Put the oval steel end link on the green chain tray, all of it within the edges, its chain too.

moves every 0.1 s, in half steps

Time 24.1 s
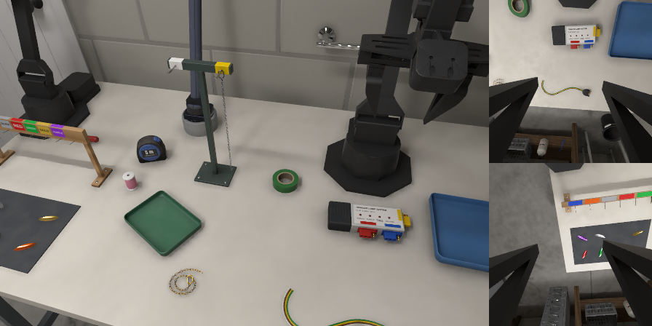C543 R326577421500600501596500472066 L552577355500600501596500472066

R501494502498500501500 L501494502498500501500
L494490507496500502500
L485484516496500502495
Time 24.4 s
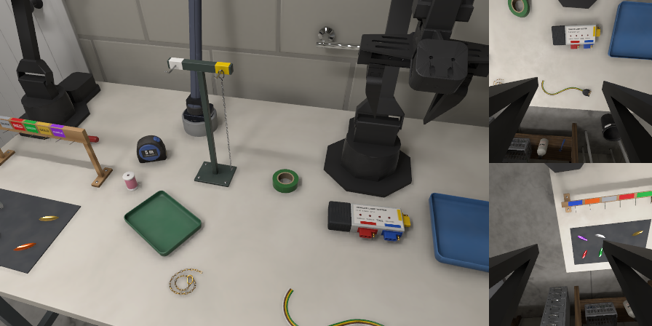C543 R326577421500600501596500472066 L552577355500600501596500472066

L465480529498500501500
L440480541502502499494
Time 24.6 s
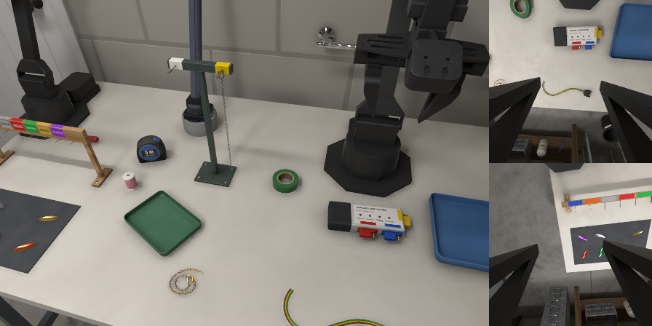C543 R326577421500600501596500472066 L550577356501600502596500473061

L413480555506502499500
L390478568508502498494
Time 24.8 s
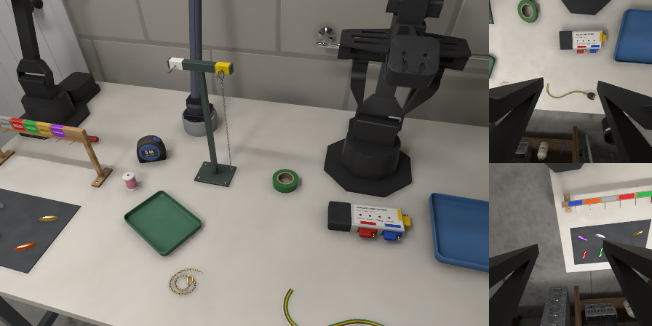C543 R326577421500600501596500472066 L545576360501600503596500473055

L375478577510504498500
L368478582512504497494
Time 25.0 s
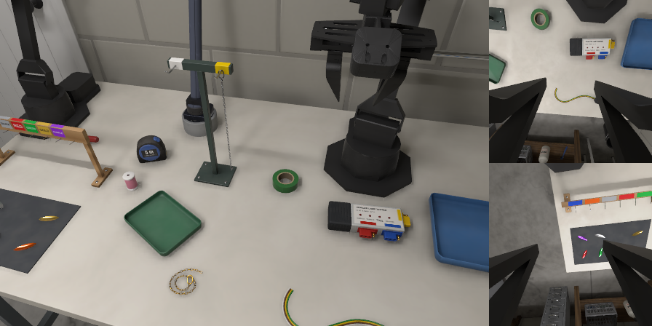C543 R326577421500600501596500472066 L536575365502600506597500474049

L365478584512506497500
L366478583513504499494
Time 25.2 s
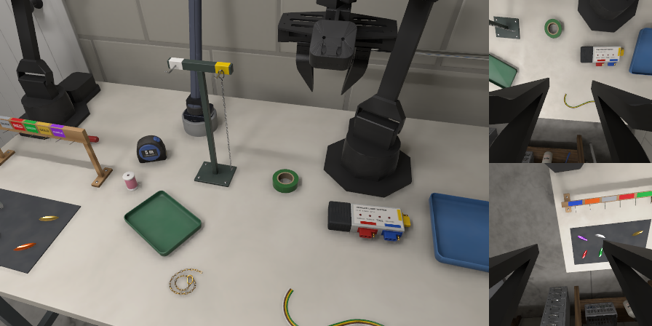C543 R326577421500600501596500472066 L526573371503600509596499474043

L365478584513504499500
L367480585514504498494
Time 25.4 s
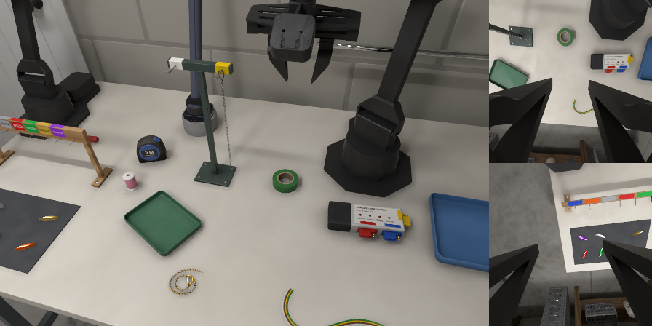C543 R326577421500600501596500472066 L515572377504599513596500474037

L368484587514504496500
L370488586514504496496
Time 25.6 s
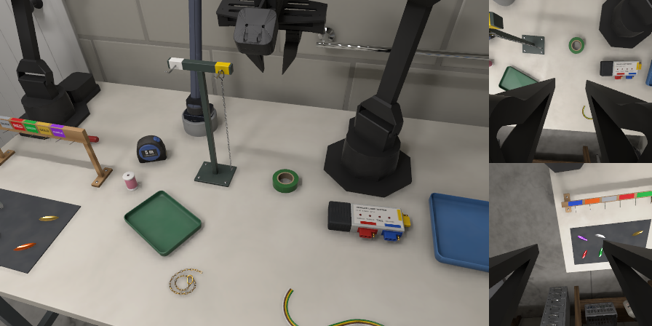C543 R326577421500600501596500472066 L505571384505599516596500474031

L377492583512504497500
L391494574511504499500
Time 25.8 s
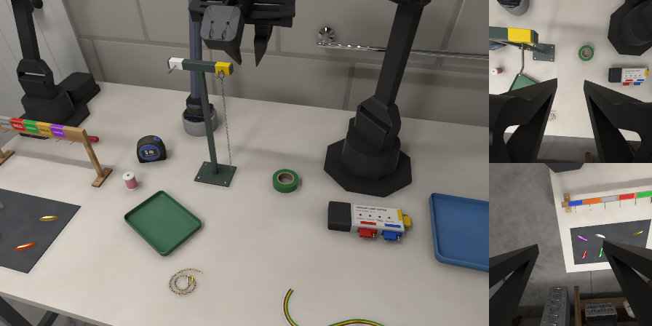C543 R326577421500600501596500472066 L495571390506598520596499473027

L414494561509504500500
L439494544
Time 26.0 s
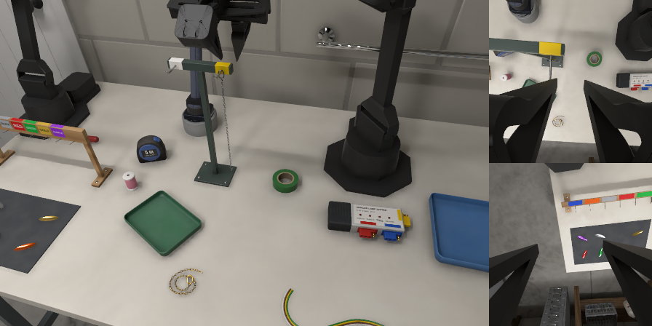C543 R326577421500600501596500472066 L488571395507597522596499473027

L462494528504502500500
L481494515503502501500
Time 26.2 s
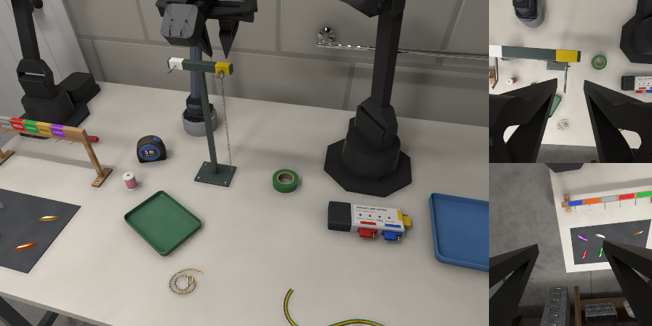C543 R326577421500600501596500472066 L484571397508597523596499472027

hold
hold
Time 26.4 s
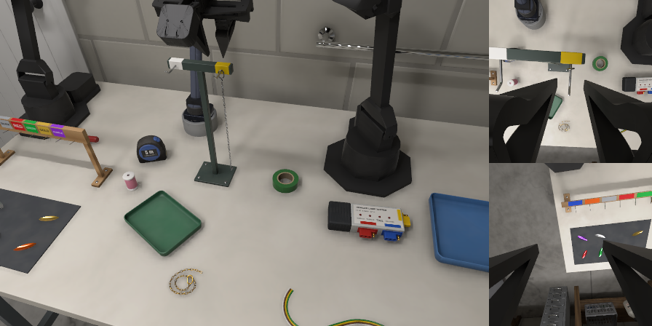C543 R326577421500600501596500472066 L483571398508597524596499472027

L499494503
L503496503502500504500
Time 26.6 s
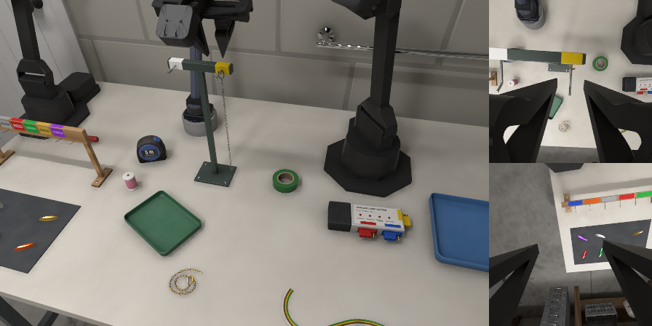C543 R326577421500600501596500472066 L483571398508597524596499472027

L509502505507500506497
L511516506514500502500
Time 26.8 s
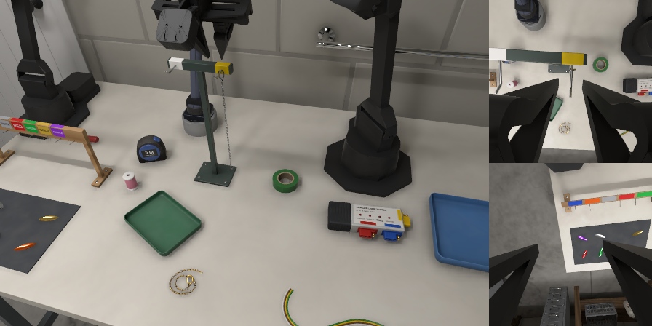C543 R326577421500600501596500472066 L483573398509596526596499472024

L515528509521498502500
L513540509525498497500
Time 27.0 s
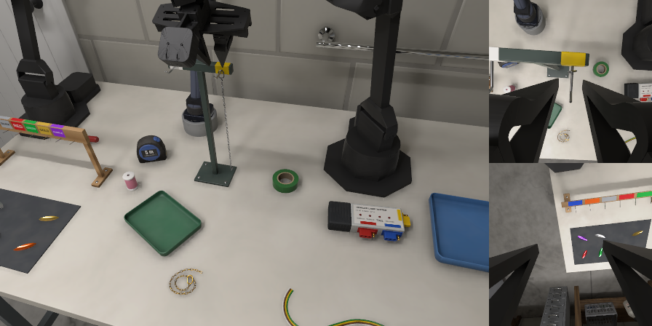C543 R326577421500600501596500472066 L483577398511594532596499472024

L511552510529498496497
L509556511531498495500
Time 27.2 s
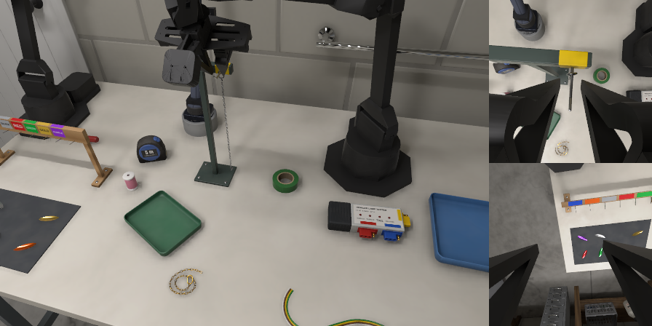C543 R326577421500600501596500472066 L484582399513591539596498472021

L508556512530498493500
L505546511524498495500
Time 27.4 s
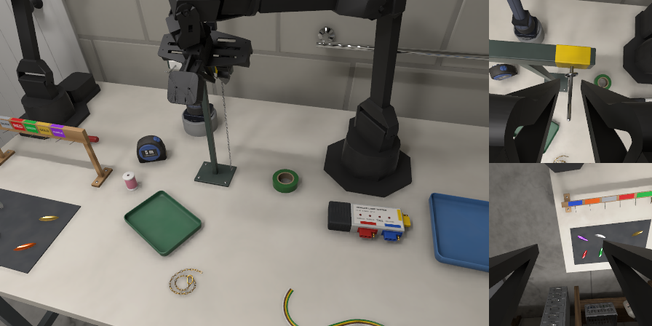C543 R326577421500600501596500472066 L484586400515587546596498473021

L502534510518500496500
L501522506513500499500
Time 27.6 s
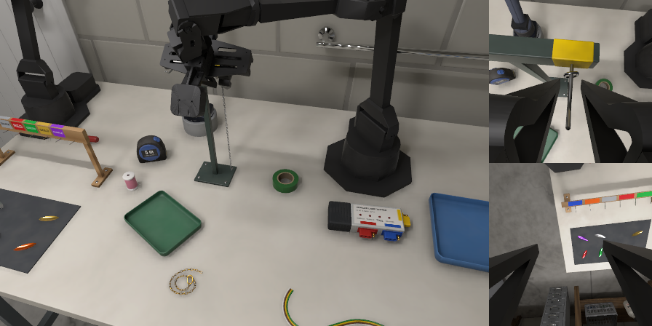C543 R326577421500600501596500472066 L484589401516585550596499473021

L500512504
hold
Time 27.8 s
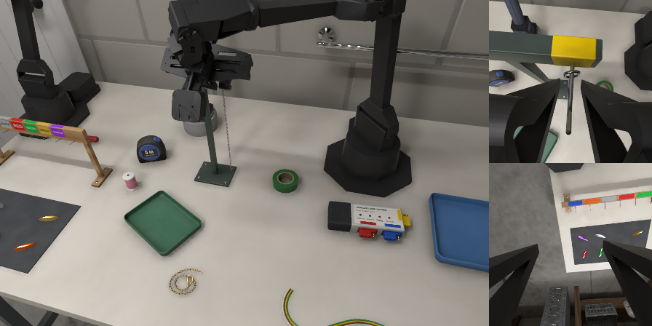C543 R326577421500600501596500472066 L484590401516584552596499473021

L498500501503500501497
hold
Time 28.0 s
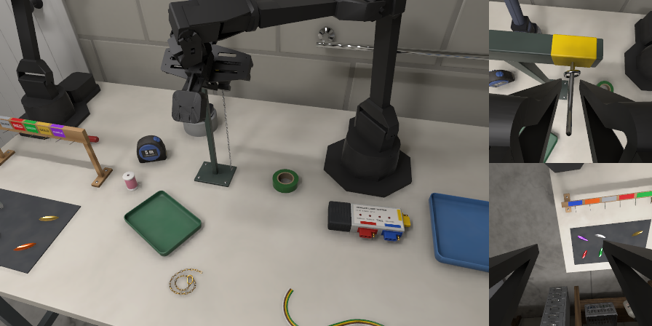C543 R326577421500600501596500472066 L484590401516584552596499473018

L498498501501500502497
hold
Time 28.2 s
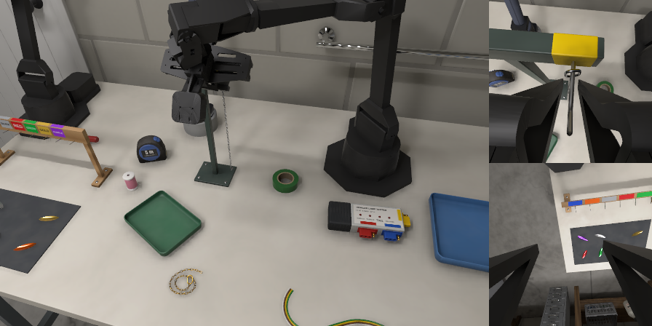C543 R326577421500600501596500472066 L484590401516584552596499473015

L500496500501500502497
hold
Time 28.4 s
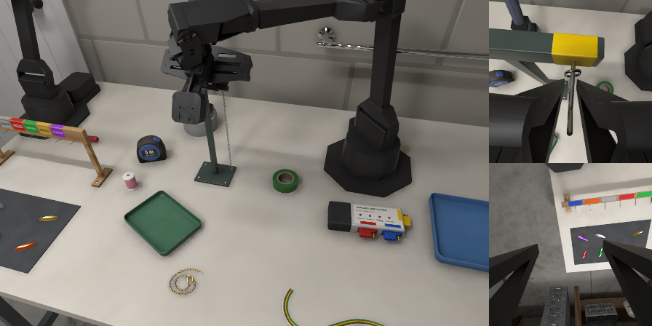C543 R326577421500600501596500472066 L484590401516584552596499473012

L500496500501500502497
hold
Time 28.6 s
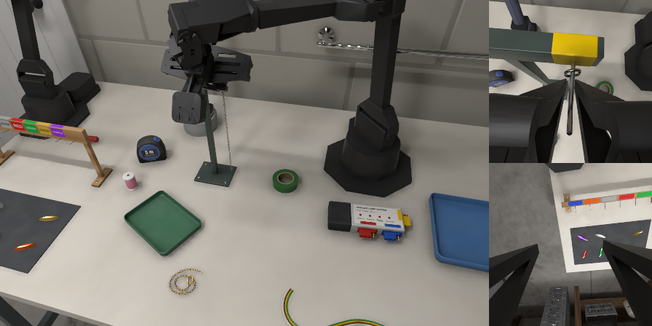C543 R326577421500600501596500472066 L484590401516584552596499473009

L501496502501500502497
hold
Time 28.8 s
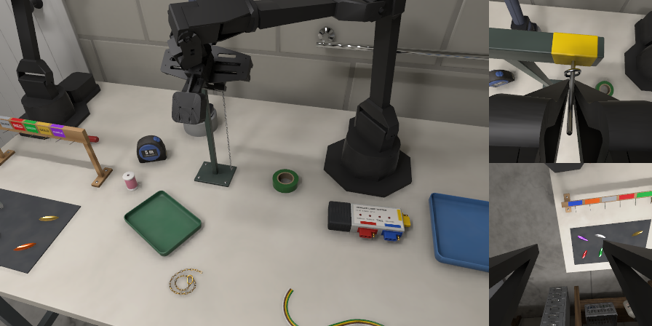C543 R326577421500600501596500472066 L484590401516584552596498473003

L501496502501500502497
hold
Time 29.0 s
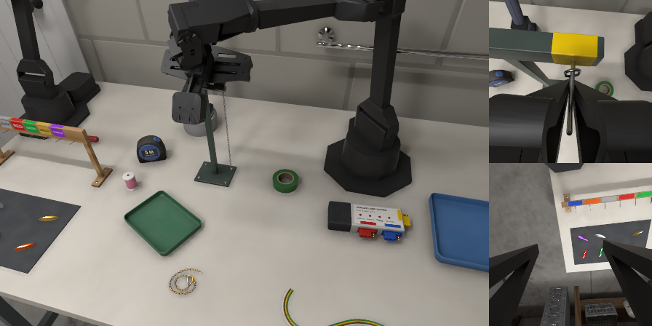C543 R326577421500600501596500472066 L484590401516584552596498473002

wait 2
L499490494497500503500
L498484486492502506507
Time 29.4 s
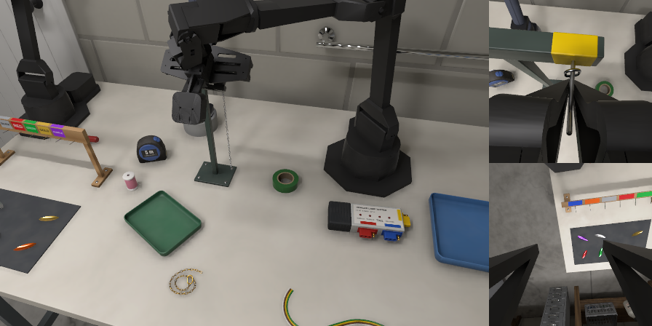C543 R326577421500600501596500472066 L484590401516584552596498473002

L493476475486504508500
L489468466482504508500
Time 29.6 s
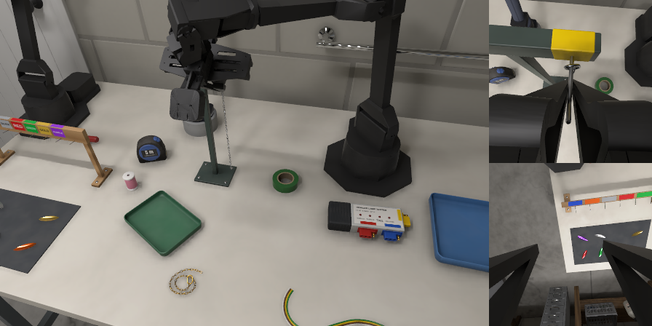C543 R326577421500600501596500472066 L484590399515585550596499472003

L486464460482504508500
L486462456482502508500
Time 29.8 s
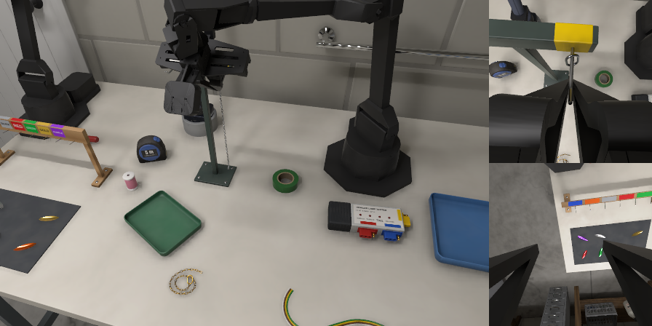C543 R326577421500600501596500472066 L483587396514588544596499471003

L486462456482500508500
L489460457479500507500
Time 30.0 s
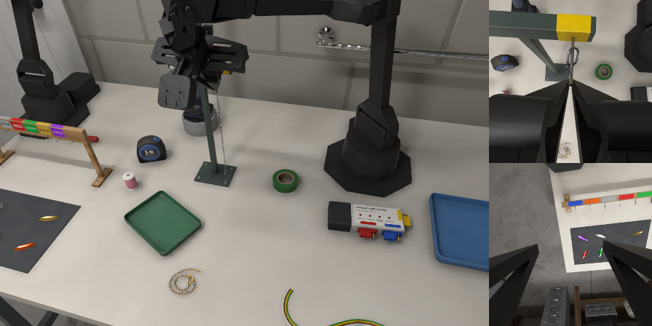C543 R326577421500600501596500472066 L482585393513590541596499471003

L489460461477500508500
L489458466476502509500
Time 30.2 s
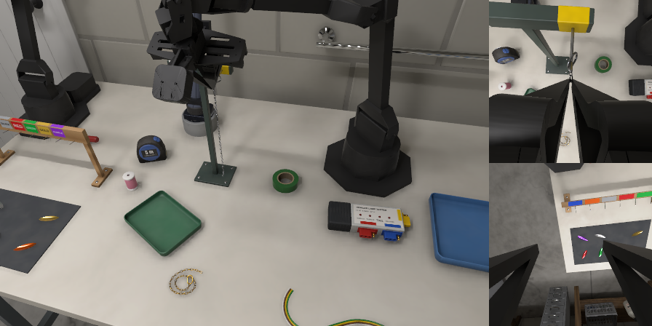C543 R326577421500600501596500472066 L481582389511593535596499471003

L488462459474502510500
L485468452474502510500
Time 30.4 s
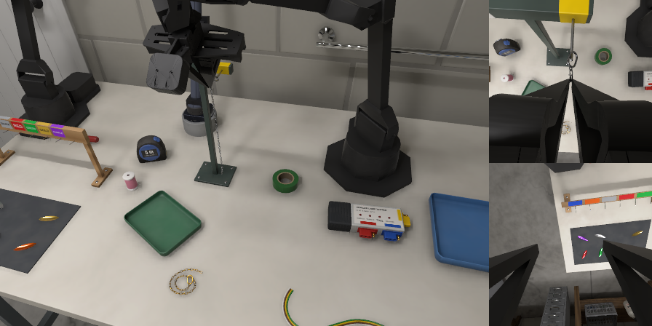C543 R326577421500600501596500472066 L480579386510595528596499471003

L474480439474500514500
L461492430477500517500
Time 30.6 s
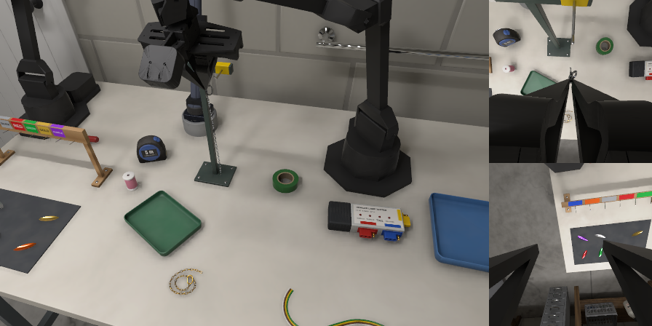C543 R326577421500600501596500472066 L478578382507597522595500470003

L444506426483500521500
L429516431489500525500
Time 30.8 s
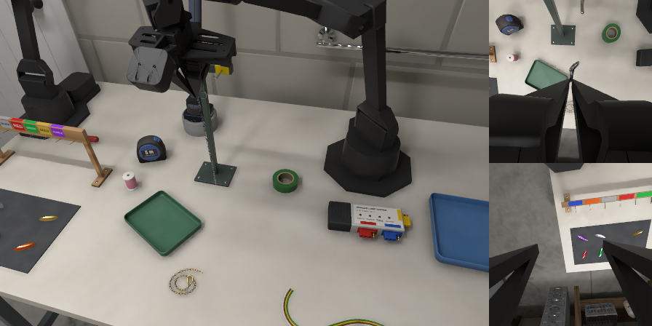C543 R326577421500600501596500472066 L474579377502598518595503470003

L417524439497500528500
L413528450502502528500
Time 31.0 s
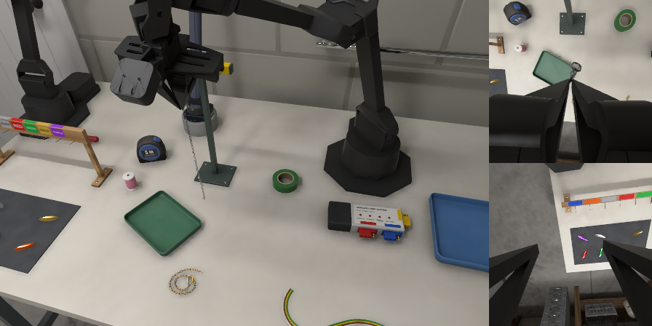C543 R326577421500600501596500472066 L470581373498599517595507470003

L419528458505502526500
L430524466504502523500
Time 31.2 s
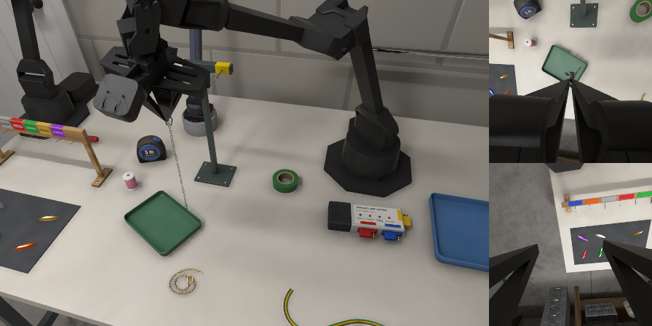C543 R326577421500600501596500472066 L462585369490598519594515469003

L441518472503502521500
L452512478501502517500
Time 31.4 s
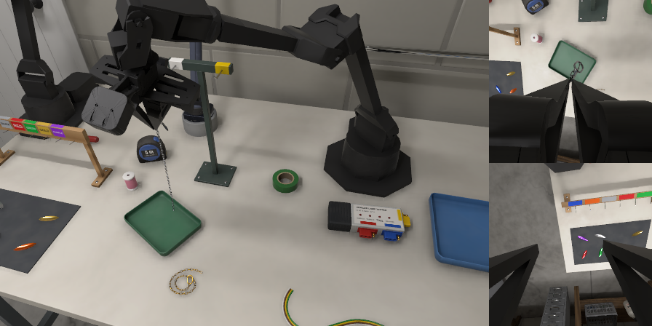C543 R326577421500600501596500472066 L457587367486597520593519469003

L463504482500500515500
L471498485
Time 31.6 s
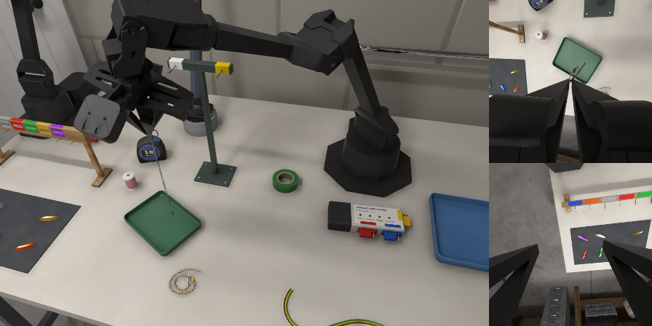C543 R326577421500600501596500472066 L455588366484597520593522469003

L482494489500500509500
hold
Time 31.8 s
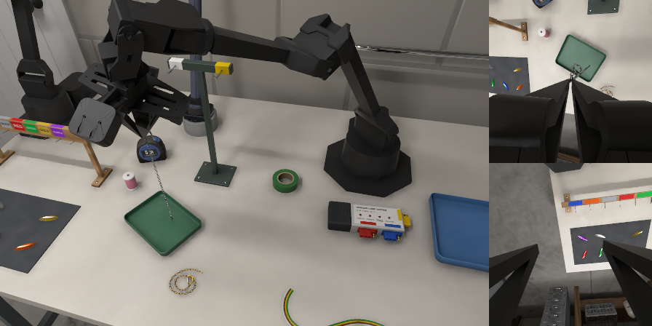C543 R326577421500600501596500472066 L453589365482596520592523469003

L497490497
hold
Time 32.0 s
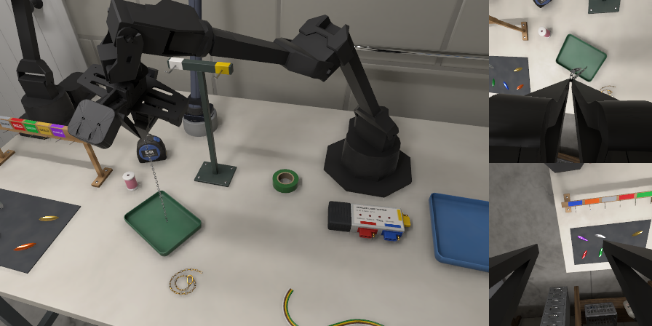C543 R326577421500600501596500472066 L453589364482596521592524469003

hold
hold
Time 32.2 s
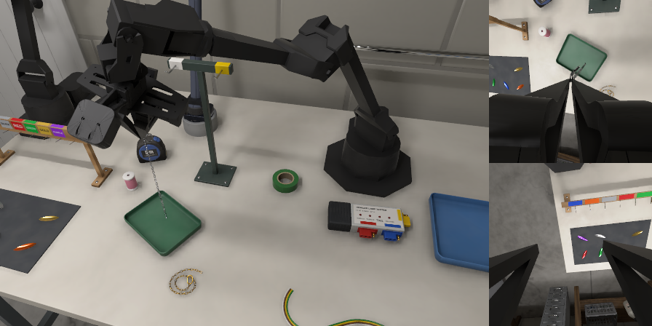C543 R326577421500600501596500472066 L453589364482596521592524469003

hold
hold
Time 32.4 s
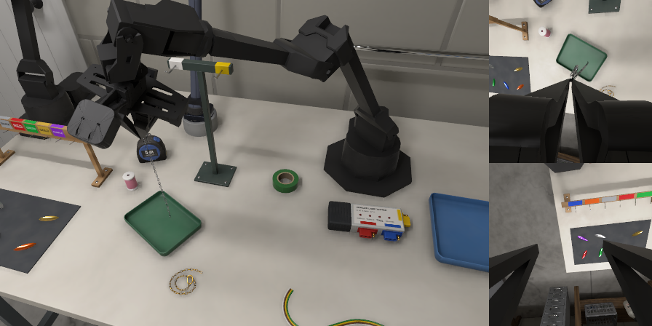C543 R326577421500600501596500472066 L453589364482596521592524469003

hold
hold
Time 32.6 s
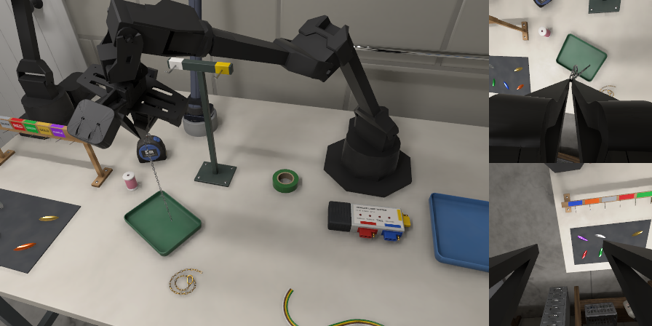C543 R326577421500600501596500472066 L453589364482596521592524469003

hold
hold
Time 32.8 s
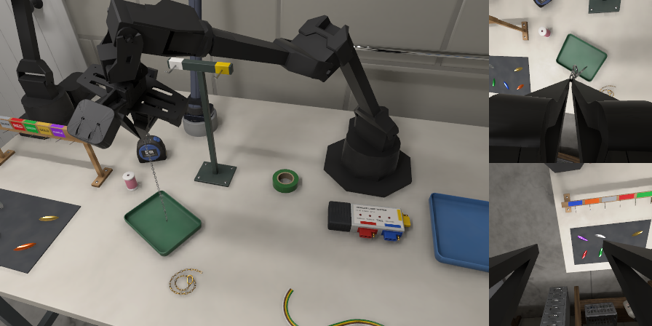C543 R326577421500600501596500472066 L453589364482596521592524469003

hold
hold
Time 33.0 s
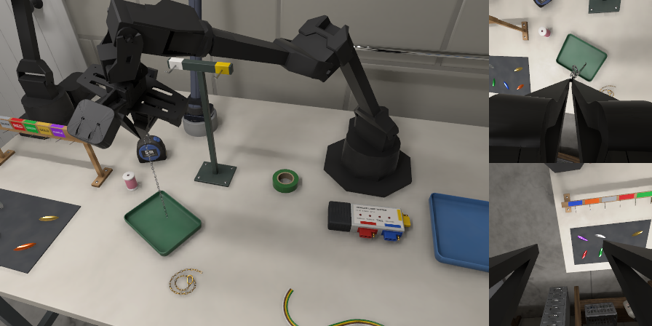C543 R326577421500600501596500472066 L453589364482596521592524469003

hold
hold
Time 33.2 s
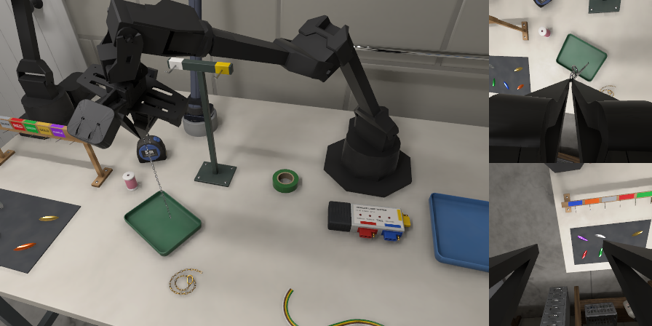C543 R326577421500600501596500472066 L453589364482596521592524469003

hold
hold
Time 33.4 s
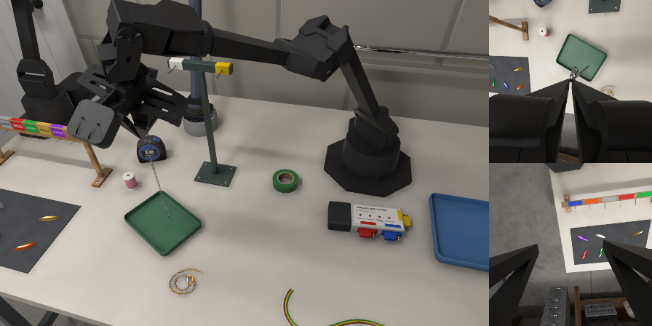C543 R326577421500600501596500472066 L453589364482596521592524469003

hold
hold
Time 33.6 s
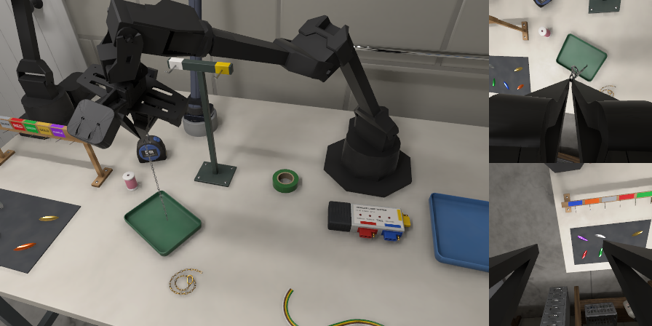C543 R326577421500600501596500472066 L453589364482596521592524469003

hold
hold
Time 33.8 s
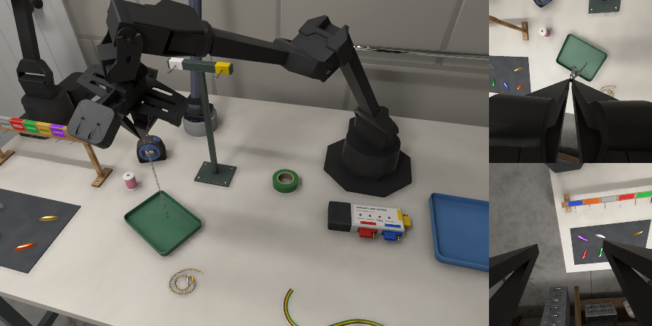C543 R326577421500600501596500472066 L453589364482596521592524469003

hold
hold
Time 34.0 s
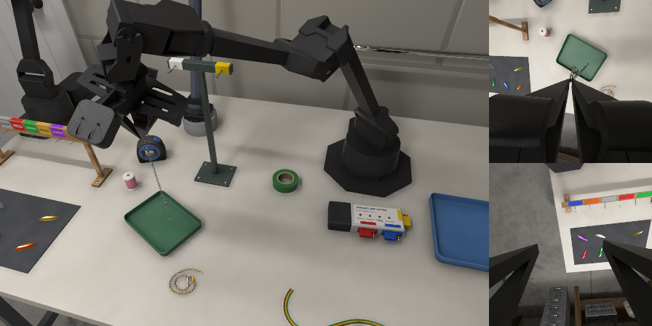C543 R326577421500600501596500472066 L453589364482596521592524469003

hold
hold
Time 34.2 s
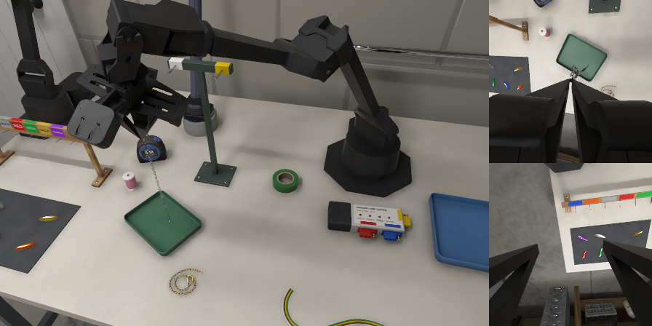C543 R326577421500600501596500472066 L453589364482596521592524469003

hold
hold
